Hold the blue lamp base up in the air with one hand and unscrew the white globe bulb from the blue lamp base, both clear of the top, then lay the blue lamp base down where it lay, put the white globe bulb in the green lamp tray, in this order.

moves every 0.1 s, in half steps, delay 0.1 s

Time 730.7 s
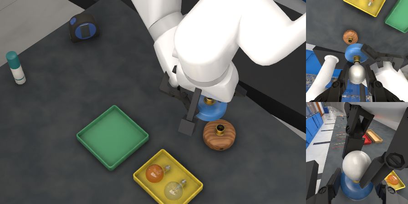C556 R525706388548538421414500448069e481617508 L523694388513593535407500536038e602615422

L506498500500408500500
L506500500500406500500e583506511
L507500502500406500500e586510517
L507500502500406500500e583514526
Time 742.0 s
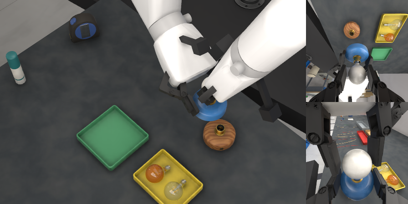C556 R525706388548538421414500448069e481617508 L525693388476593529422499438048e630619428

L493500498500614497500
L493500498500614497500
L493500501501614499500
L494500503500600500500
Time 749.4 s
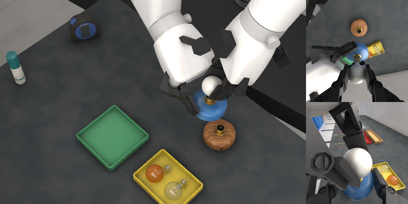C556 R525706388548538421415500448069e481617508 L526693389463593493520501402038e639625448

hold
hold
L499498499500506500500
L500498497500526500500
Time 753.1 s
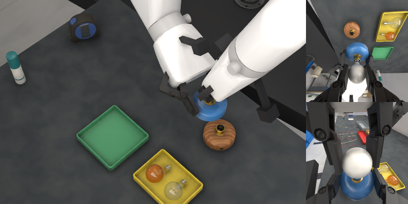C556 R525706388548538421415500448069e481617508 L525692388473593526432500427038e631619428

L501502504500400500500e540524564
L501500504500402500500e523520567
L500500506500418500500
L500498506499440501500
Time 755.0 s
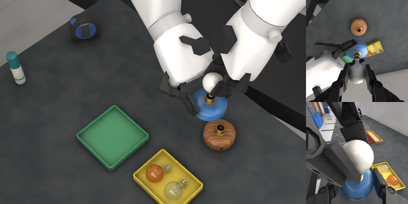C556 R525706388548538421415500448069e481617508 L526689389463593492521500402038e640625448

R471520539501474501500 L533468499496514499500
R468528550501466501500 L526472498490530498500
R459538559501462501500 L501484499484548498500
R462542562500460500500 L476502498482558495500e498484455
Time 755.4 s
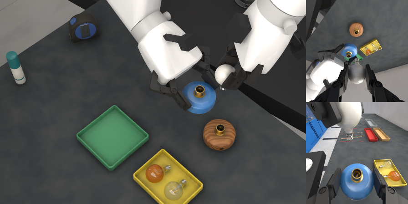C556 R519710396561539432426499433069e478616510 L531683389462592493508495400038e645629450

R462550562501458499500 L462514498479564495500
R462556559500460497500 L460514499479564498500
R464562557500462497500 L460514499477566500500
R466564552500466497500e510520438 L460516499477566500500
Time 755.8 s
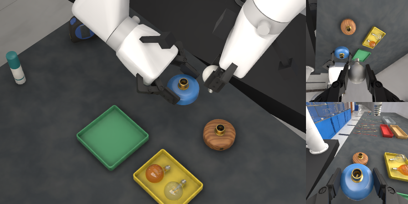C556 R512720408577539450446499416069e475617508 L525685389462592496465482408038e643625440

R475562535500476497500 L460514499479566501500
R487560518499486499500 L462514498479564501500
R496550504 L460518499477564502500e474486456
R497536500500500500520 L460518499477564502500
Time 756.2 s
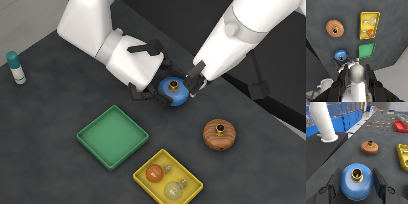C556 R508732414584538462459500409069e478621496 L517689389462592500429470436038e638622432

R503516500500500500500 L462518498477564502500
L462520498477564502500
R499502501 L462520498477566505500
R500502500 L460520499477566505500
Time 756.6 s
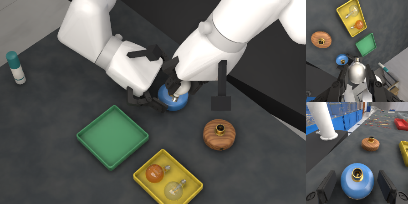C556 R508735414584538462459500409089e479623492 L509692389461592503410462478038e631619425

L462522501477564505500
L460522499476564507500
L462524498477564508500e461494474
L460524499477564508500e459496475
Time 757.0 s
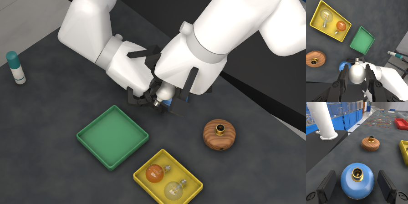C556 R508736414584538462459500409089e479623492 L501697388460591506412459525038e623617420

L460524499477564508500
L463528499474564508500
L462526498476564509500
L463530499476564509500
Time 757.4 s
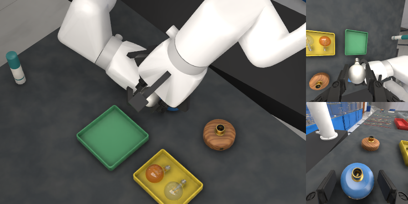C556 R508736414584538462459500409089e479623492 L493702388459591510435463566038e614616416

L459528498474564511500
L463532499474564511500
L460530499476564512500
L462532498476562512500
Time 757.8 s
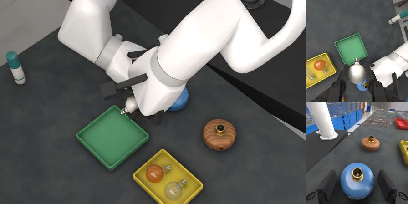C556 R508736414584538462459500409089e479623492 L486708388458590513473474593038e602615419

L460532499474564514500
L462532501474562511500
L466530499477556511500
L470524498481548510500
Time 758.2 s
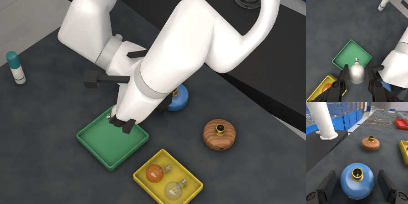C556 R508736414584538462459500409089e479623492 L478714388457589516516490598038e586617429

L479520498486536508500e463514516
L484510498490524507500
L494506500494512503500
hold
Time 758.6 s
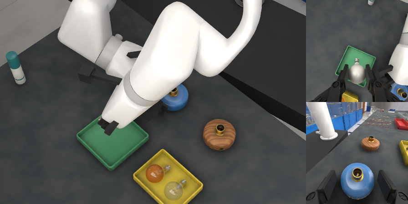C556 R508736414584538462459500409089e479623492 L474717388457588518538500592038e578620433

hold
hold
R494486503501500501500 L499512501503500506500
R486472505501500504500 L499524499507500513500
R477450508503498509500 L500540497508500520500
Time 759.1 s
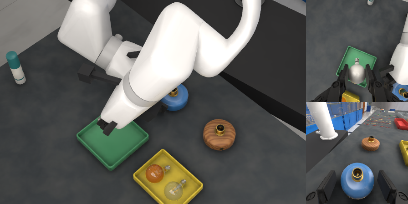C556 R508735415584538462459500409089e478623492 L474717388456588519539500592038e577621433

R473442512504498510500 L499546496509500524500
R469432514504498510500 L501554499507500519500
R466434513505498511500 L501554499504500513500
R470432512507496516500 L504540499
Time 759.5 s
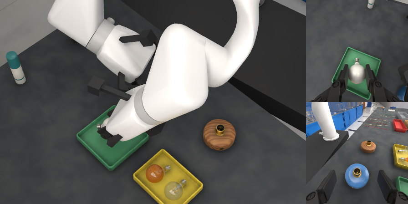C556 R502724417582544463459500409089e474617506 L474727387445580523539500592038e573623431

R472434511508498520500 L509528497
R477444511511498523500 L507514496
R484458507511498523500 L504510499
R491472503508498517500 L503508500
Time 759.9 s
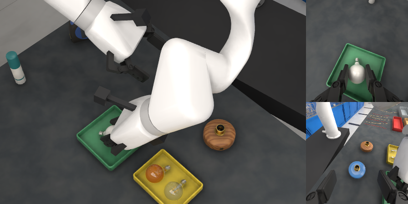C556 R497711419577555467460500408089e468615522 L475732387442578524539501592038e570624431

R493480501504500513500
R497492503504500507500
hold
hold
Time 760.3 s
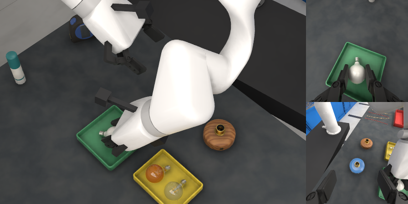C556 R495707420571563469461500408089e467615528 L475733386443578524539501592038e569624431

hold
L500502500501500499518
hold
hold
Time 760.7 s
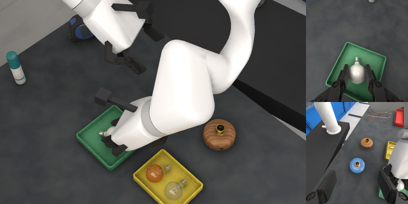C556 R495707420571564470461500408089e467615528 L475733387443578524539500592041e569625431

hold
L500496500
L506484497497500497500
L511468495496500493500
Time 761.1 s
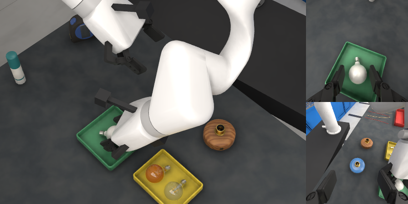C556 R495707420571564470461500408089e467615528 L475733387443579524539500592056e569625431

L519446490493500487500
L524432491495500483500e558474497
L528422489493500481500e567472491
L530424488492500480500
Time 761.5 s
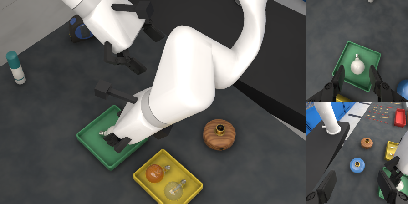C556 R495707420571564470461500408089e467615528 L478724385449583521539500592056e577620430

L526430489493500481500
L521440491493500484500
L516456493496500487500
L511470497497502491500
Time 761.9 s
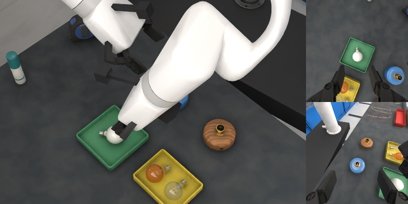C556 R495707420571564470461500408089e467615528 L483710383459589517539500592056e590616426

L506484497
hold
hold
hold
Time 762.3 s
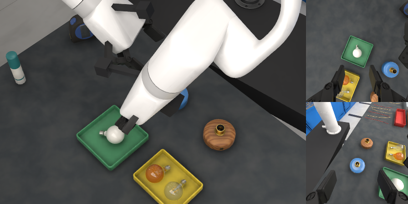C556 R495707420571564470461500408089e467615528 L485706382462591516539500592056e593616424

hold
hold
hold
hold
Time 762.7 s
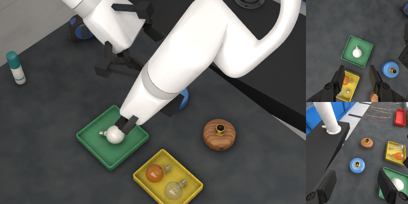C556 R495707420571564470461500408089e467615528 L485706382462591516539500592056e593616424

hold
hold
hold
hold
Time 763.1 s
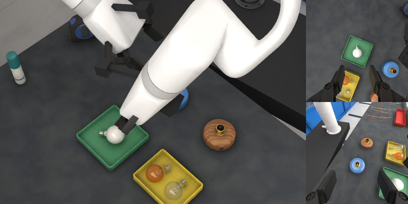C556 R495707420571564470461500408089e467615528 L485706382462591516539500592056e593616424

done
